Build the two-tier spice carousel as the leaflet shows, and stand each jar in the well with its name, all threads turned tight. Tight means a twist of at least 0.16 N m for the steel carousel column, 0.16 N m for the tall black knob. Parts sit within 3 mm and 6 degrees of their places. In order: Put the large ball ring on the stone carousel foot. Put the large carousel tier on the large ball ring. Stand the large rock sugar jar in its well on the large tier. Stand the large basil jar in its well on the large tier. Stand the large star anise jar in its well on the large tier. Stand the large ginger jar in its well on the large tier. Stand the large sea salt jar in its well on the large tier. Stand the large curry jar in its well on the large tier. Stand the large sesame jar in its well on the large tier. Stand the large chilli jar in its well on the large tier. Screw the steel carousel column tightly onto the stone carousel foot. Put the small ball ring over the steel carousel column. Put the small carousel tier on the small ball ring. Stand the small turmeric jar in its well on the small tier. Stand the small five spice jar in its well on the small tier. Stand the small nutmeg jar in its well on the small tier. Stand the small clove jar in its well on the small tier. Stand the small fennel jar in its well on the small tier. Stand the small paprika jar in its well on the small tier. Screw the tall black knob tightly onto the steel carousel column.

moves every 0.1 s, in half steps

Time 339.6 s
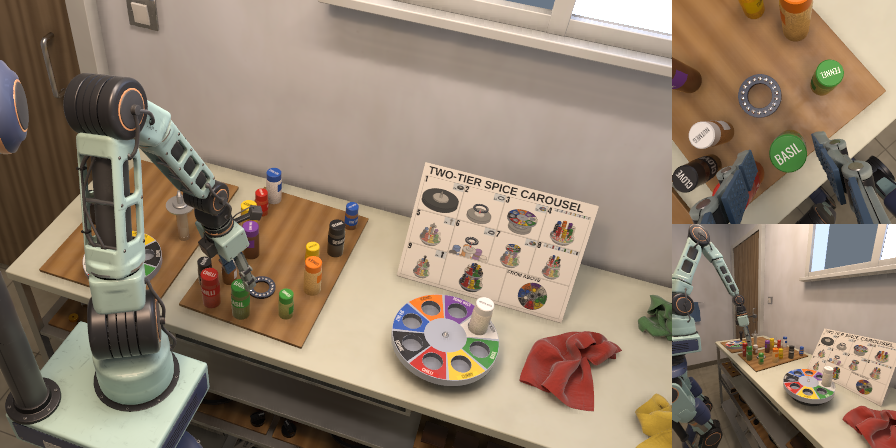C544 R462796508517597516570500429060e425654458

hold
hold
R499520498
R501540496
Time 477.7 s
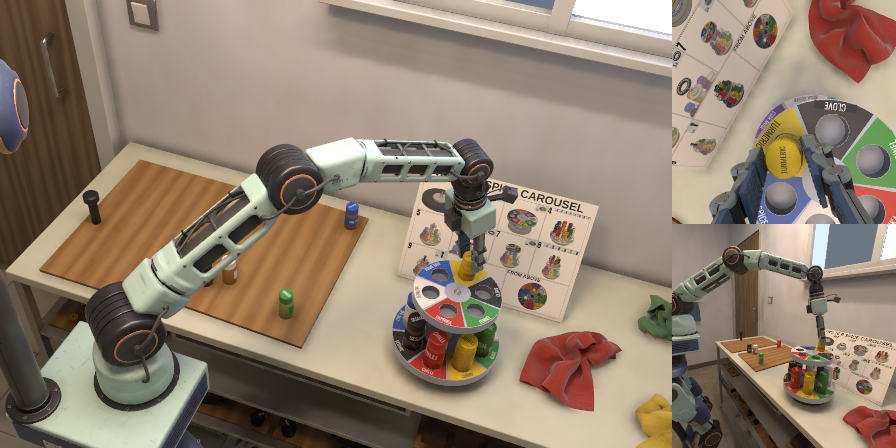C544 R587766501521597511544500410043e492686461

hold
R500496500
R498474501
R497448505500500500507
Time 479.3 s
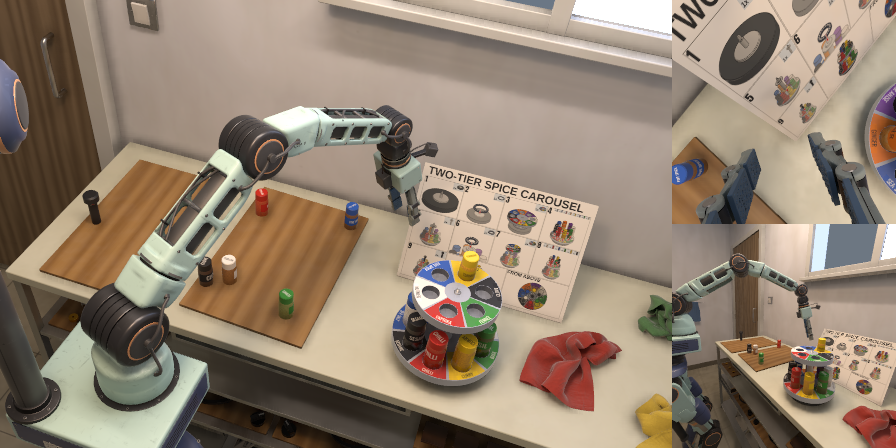C544 R556776547524596517557501418053e475686481

R444556587503492497500
R444554585503490497500
R443554588503490497500
R442556586503492497500
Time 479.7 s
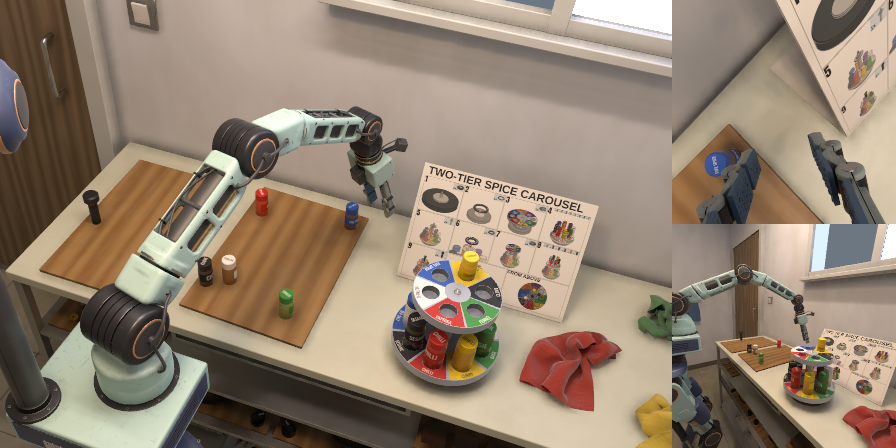C544 R542790569524595520563500423053e471695491

R442556586503492497500
R447550580503492497500
R457540565503492497500
R472528543
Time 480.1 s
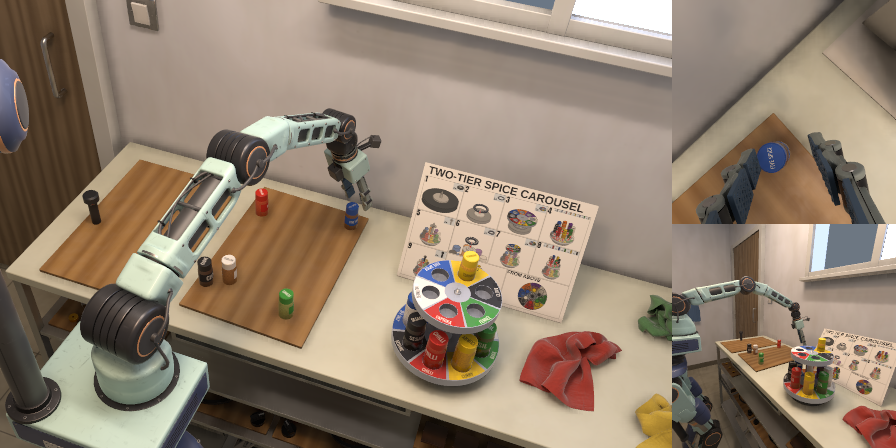C544 R530801586525594523568500426053e466707500

R487512520502498499500
hold
hold
R502500499
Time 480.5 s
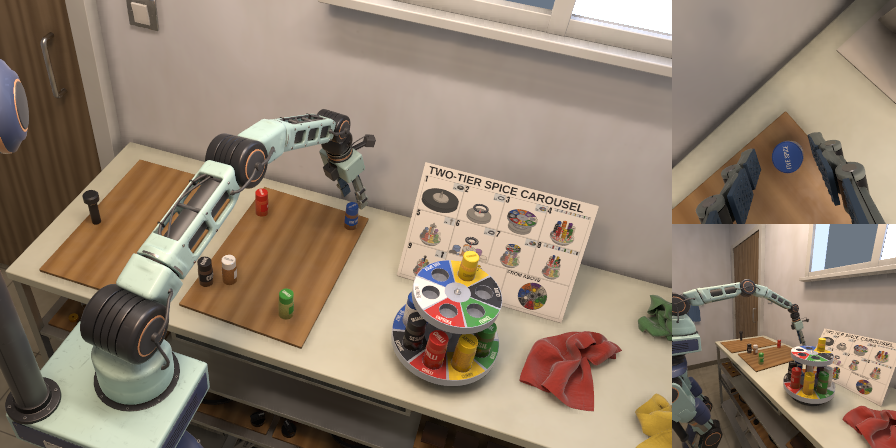C544 R528802588525594524568500427053e465710501

hold
R500504500
R498520499
R495538497
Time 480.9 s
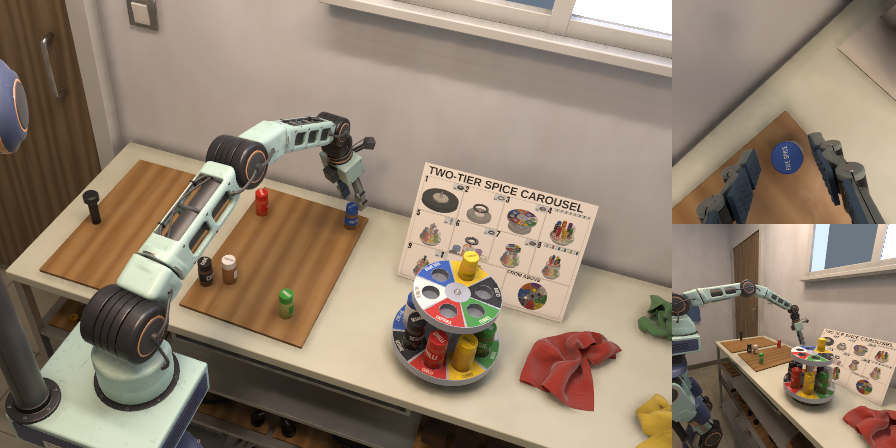C544 R528805588525594524568500427053e466711501

R495546497
R498540501
R500524500
hold
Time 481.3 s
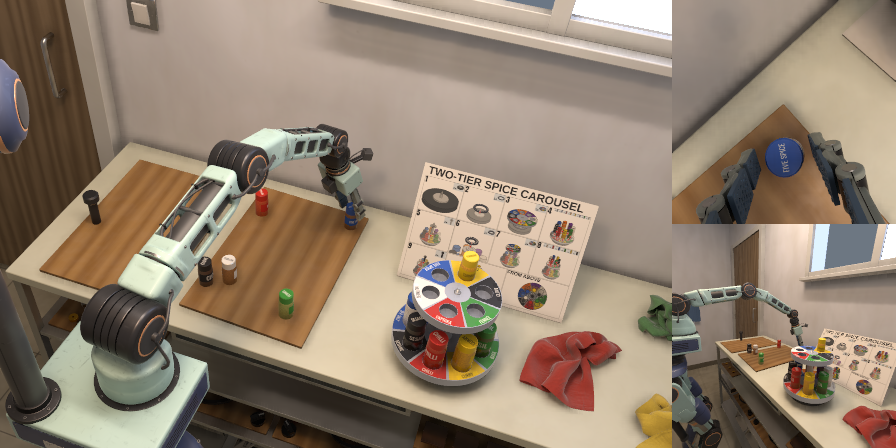C544 R527812588525594524568500427053e466714502

hold
R500498500500500500472
hold
hold
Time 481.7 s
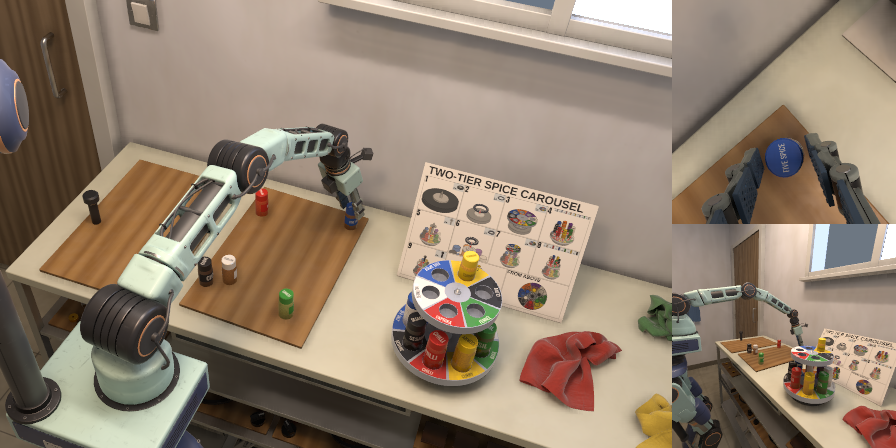C544 R527812588525594524568500427040e466714502

hold
hold
hold
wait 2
R505478488
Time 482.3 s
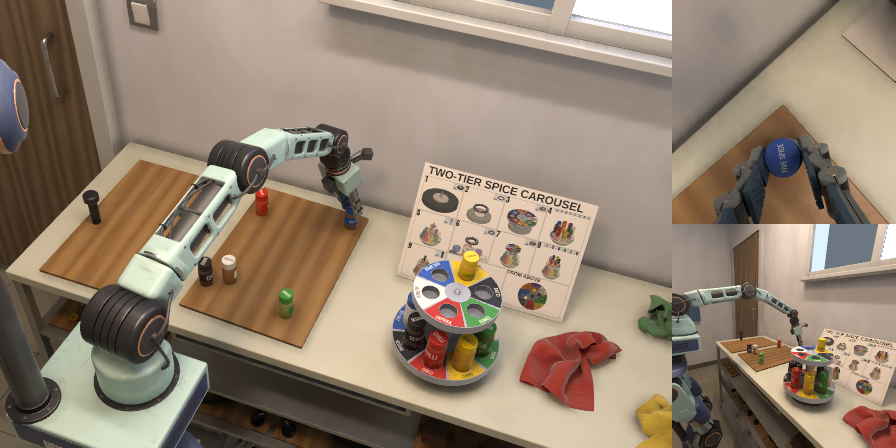C544 R527812588525594524568500427033e466714502

R515456471
R530440442500502500500
R540438417500504500500
R546436407498504501500
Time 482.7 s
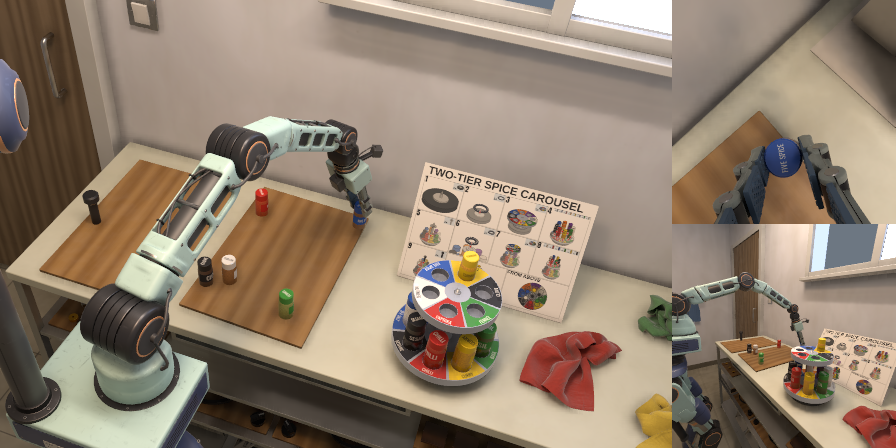C544 R534801576526593524567501426033e467699495

R545436405498504501500
R547436405498506501500
R547436405
R547436405498504501500
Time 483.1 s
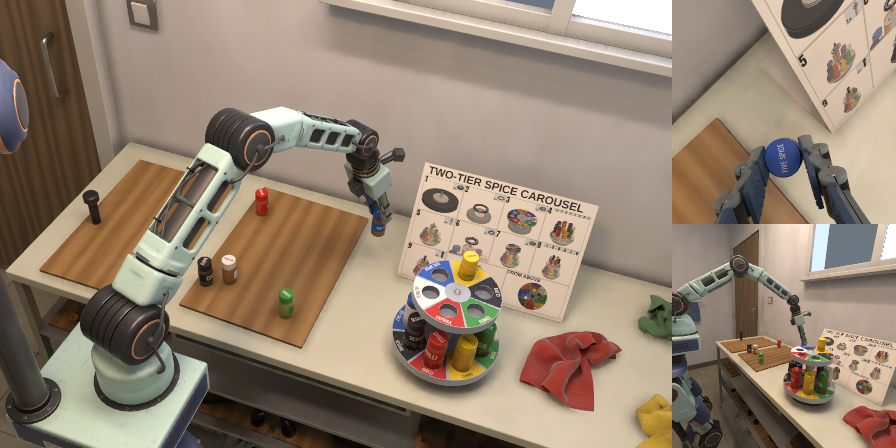C544 R544787555527593523565500424033e470683482

R549436402498506501500
R548436407499506502500
R548436407
R547436405500504500500
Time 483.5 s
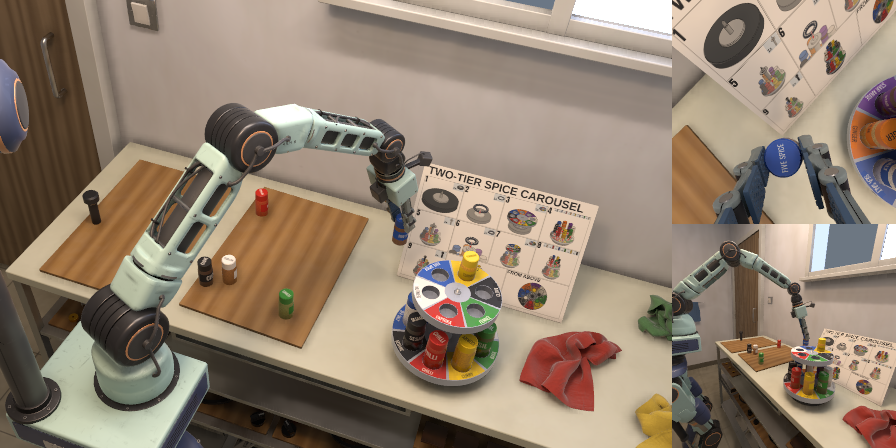C544 R555772534527594522563501422033e472673469

R547436405500506500500
R547436405498506501500
R549438404498504501500
R546450407500504500500
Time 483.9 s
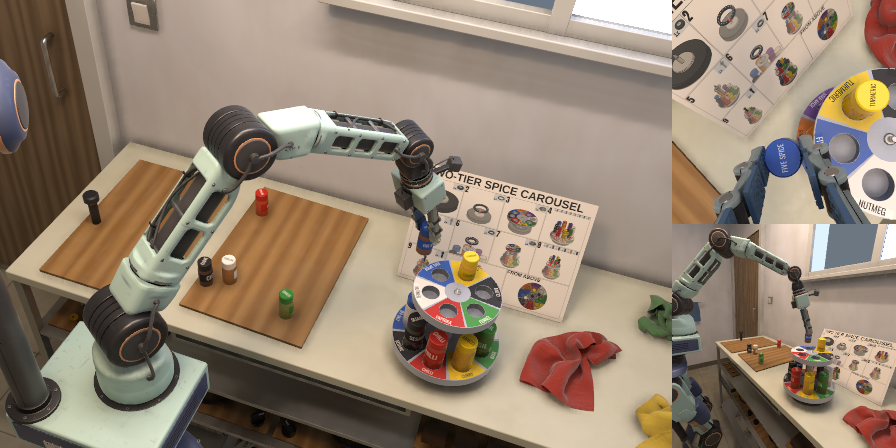C544 R565758513528594521560501420033e473667457

R543468412500504500500
R528506443
R513534478
R503530497
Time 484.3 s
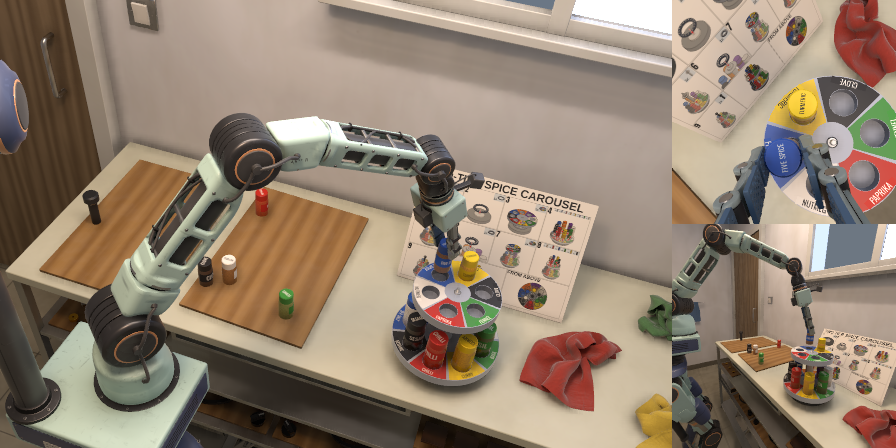C544 R572758500528594521558501419033e476666452

R500510500
hold
hold
R500514500
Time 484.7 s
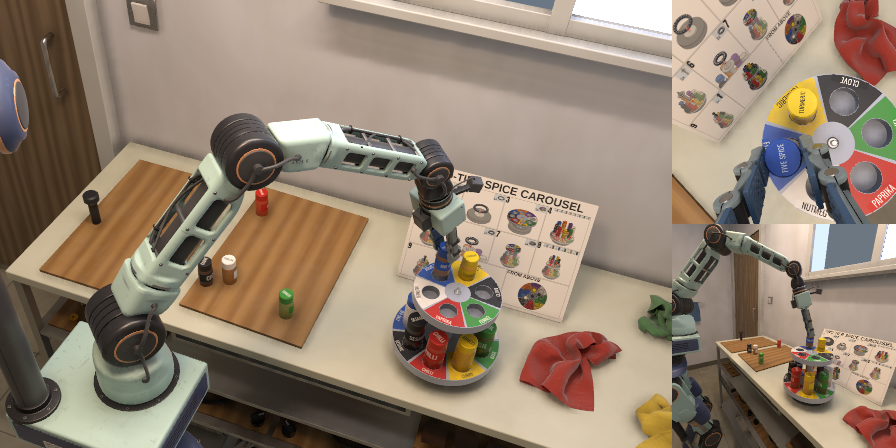C544 R572759500528594521558501419033e476667452

R499528498
R499534498
R499528498
R500516500
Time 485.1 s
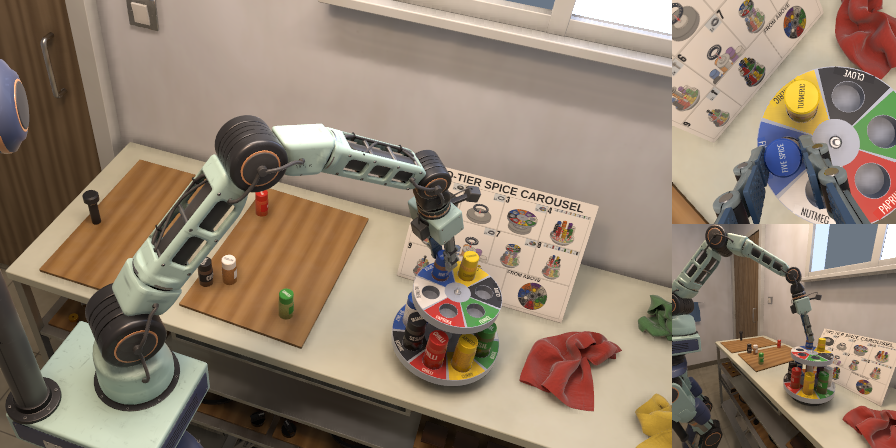C544 R572765500528594521558501419033e477668452

hold
R498500501
hold
hold
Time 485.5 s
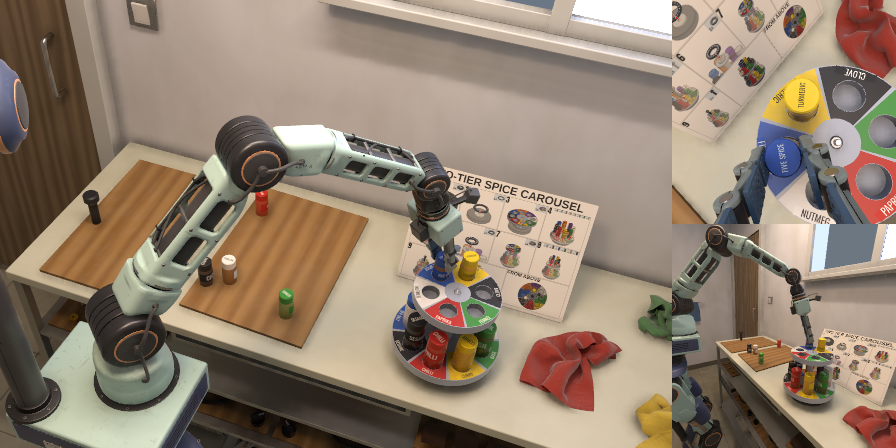C544 R572766500528594521558501419033e477668453

hold
R500502500500500500513
hold
R500500500
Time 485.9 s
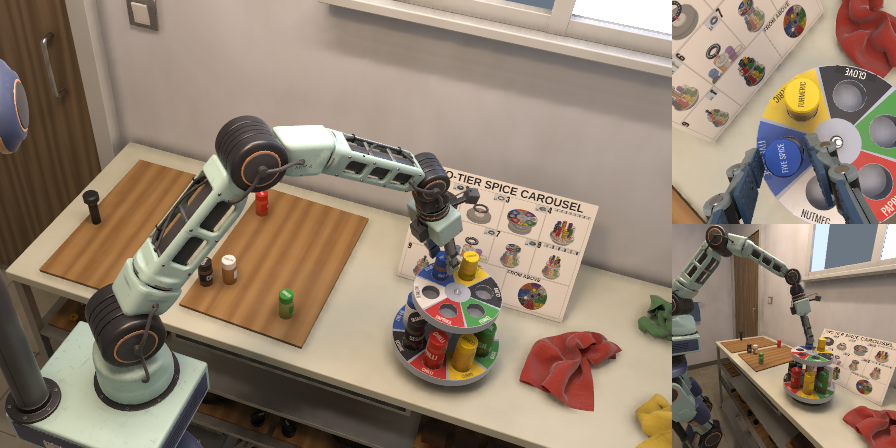C544 R572767500528594521558501419046e477668453

hold
R500484500
R498460501
R477446506498500501507
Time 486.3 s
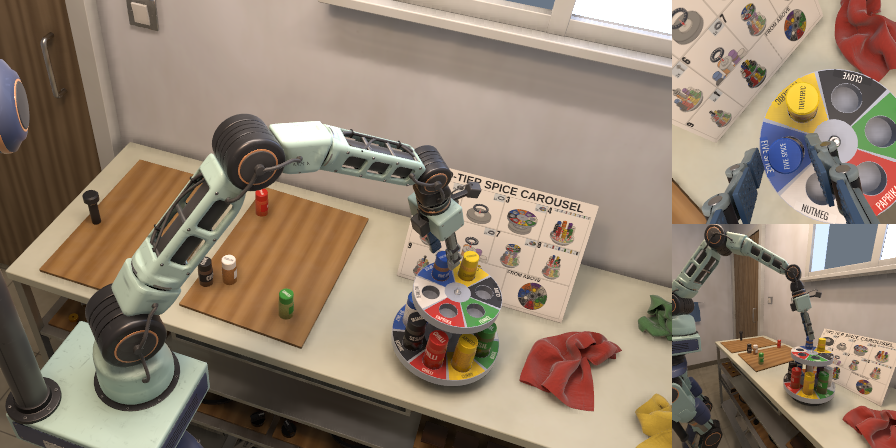C544 R571761500528594521558500419046e476667452

R443450517495496503500
R412476527493492506500
R397512531493492506500
R391536533494492508500
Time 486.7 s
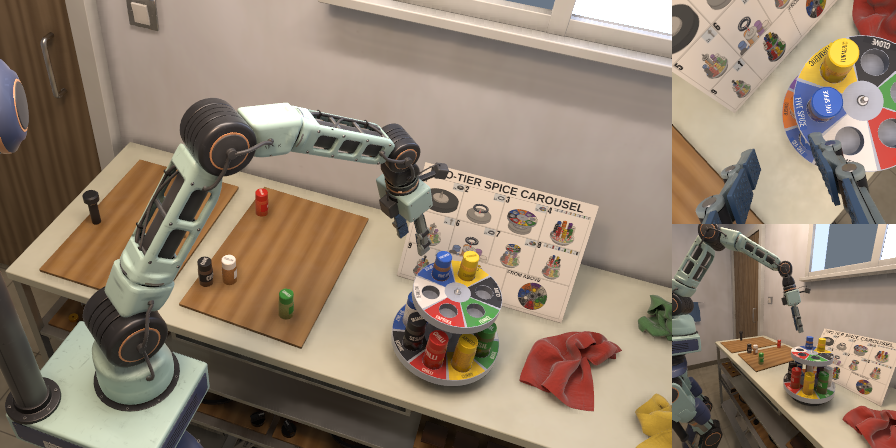C544 R551759506524595518562499422053e465660452

R389542534494492508500
R391540533492490508500
R389540534492490508500
R393538533494492508500
